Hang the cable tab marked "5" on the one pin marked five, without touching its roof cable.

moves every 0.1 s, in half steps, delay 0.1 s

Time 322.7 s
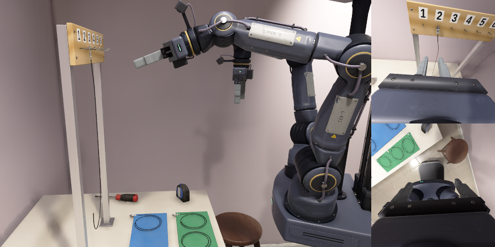C514 R553542522500600500534500594110e622497555 L466504427406534499497494600026e596499410

L459466503506490536500
L462470500506490531500
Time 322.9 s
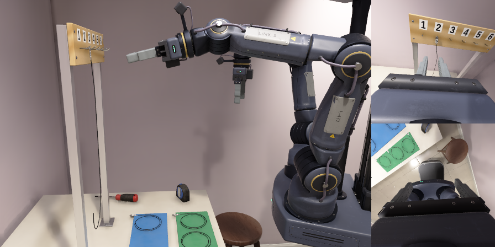C514 R553542522500600500534500594110e622497555 L462501428403524497495492600026e594499410

L470478499505492527500
L476484500505494522500
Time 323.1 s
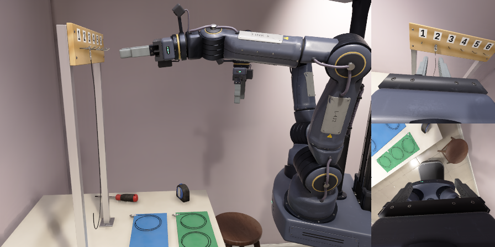C514 R553542522500600500534500594110e622497555 L457497428401510493492489599026e590499411

L482488501502498514500
L485492500
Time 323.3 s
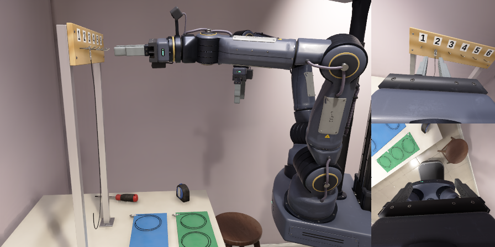C514 R553542522500600500534500594110e622497555 L454496428400502491491486599026e587499411

L492494498
hold
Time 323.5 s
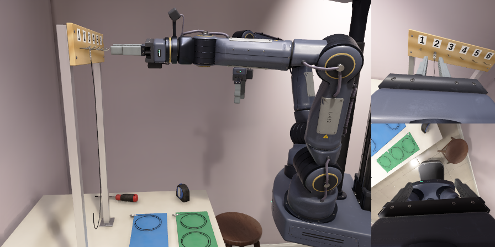C514 R553542522500600500534500594110e622497555 L452496428400500491491486599026e585499411

hold
hold
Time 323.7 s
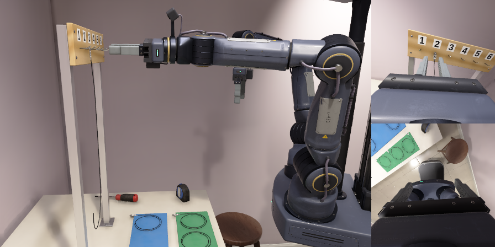C514 R553542522500600500534500594110e622497555 L451495428400500491491486599026e585499411

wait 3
R504498502 L506496501
hold
hold
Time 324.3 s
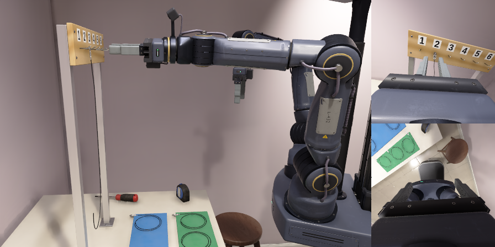C514 R553542522500600500534500594110e622497555 L451495428400500491491486599026e585499411

R504500500
hold
L499498502
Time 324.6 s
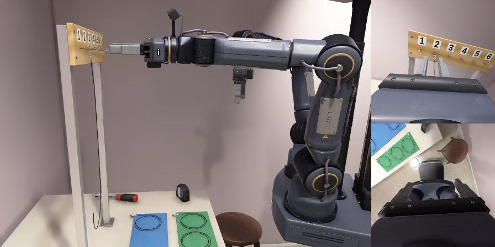C514 R553542522500600500534500594110e623497555 L451495428400500491491486599026e585499411

L487504505502500501500
R502498501 L472510507506500501500
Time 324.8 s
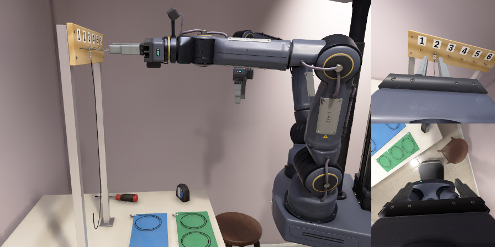C514 R553542522500600500534500594110e623497555 L451495428400500491491486599026e585499411

L460512506506500501500
L454508503506500501500
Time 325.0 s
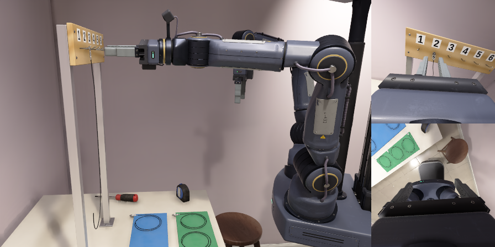C514 R553542522500600500534500594110e623497555 L448496429400500491491484598026e581500411

L458504500
L468500498
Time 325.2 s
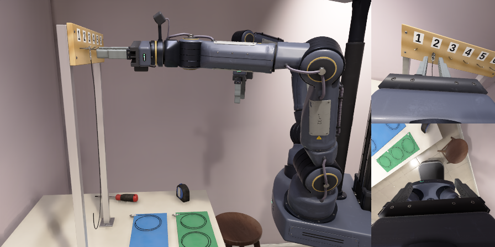C514 R553542522500600500534500594110e623497555 L442498429400500491491481598026e576501411

L478498499
L487496500
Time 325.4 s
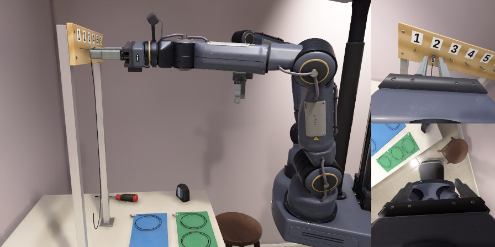C514 R553542522500600500534500594110e623497555 L438498429400500491491481598026e573502412

L495498502
hold
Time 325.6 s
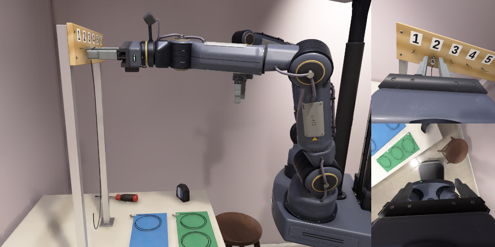C514 R553542522500600500534500594110e623497555 L437498429400500491491481598026e571502412

L503498499
L503498499500500500496
hold
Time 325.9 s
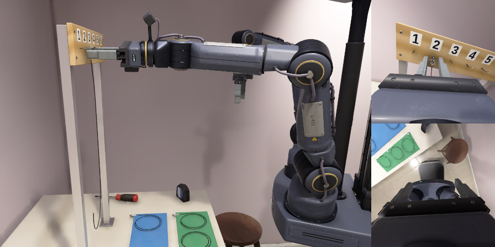C514 R553542522500600500534500594110e623497555 L437498429400500491491481598026e570503412

hold
hold
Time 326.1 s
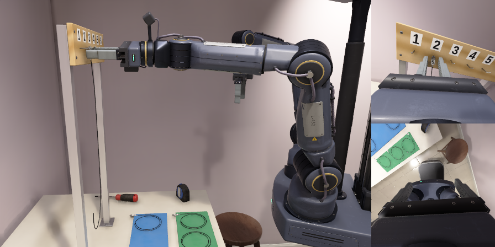C514 R553542522500600500534500594110e623497555 L437498429400500491491481598026e570503412

L504498502500500500496
hold
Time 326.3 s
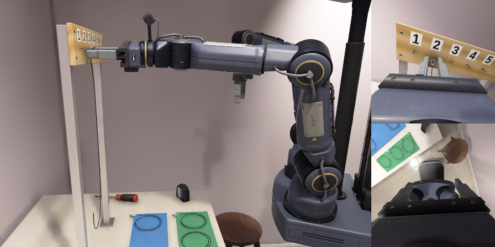C514 R553542522500600500534500594110e623497555 L437498429400500491491481598022e570503412

L504498502500500500496
hold
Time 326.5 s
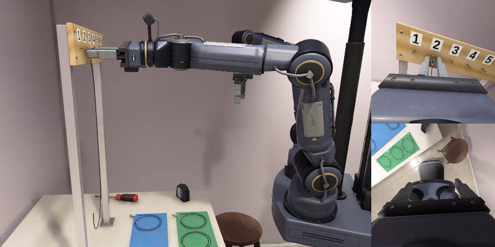C514 R553542522500600500534500594110e623497555 L437498429400500491491481598018e570503412

L504498500499500502496
hold
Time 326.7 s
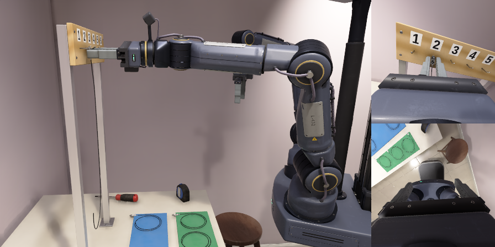C514 R553542522500600500534500594110e623497555 L437498429400500491491481598014e570503412

L503496499500500500497
L502496501
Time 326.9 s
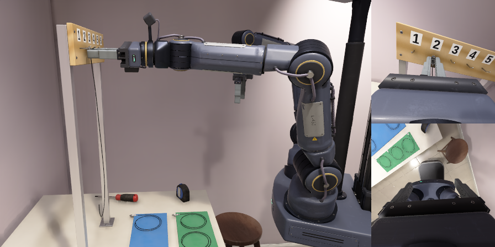C514 R553542522500600500534500594110e623497555 L437498429400500491491481598010e571503412

hold
hold
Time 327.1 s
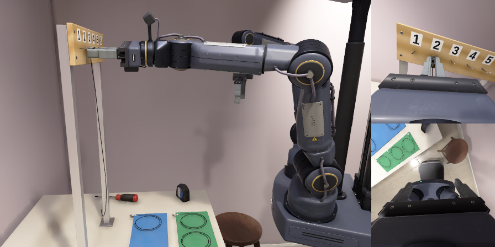C514 R553542522500600500534500594110e623497555 L437498429400500491491481598010e570503412

hold
hold
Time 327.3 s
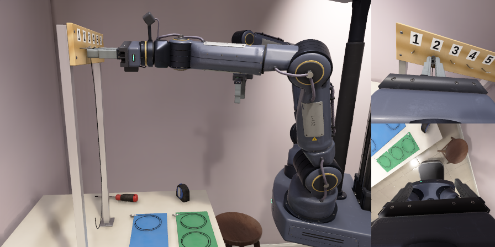C514 R553542522500600500534500594110e623497555 L437498429400500491491481598010e570503412

L506498501501500498500
L506498501501500494500
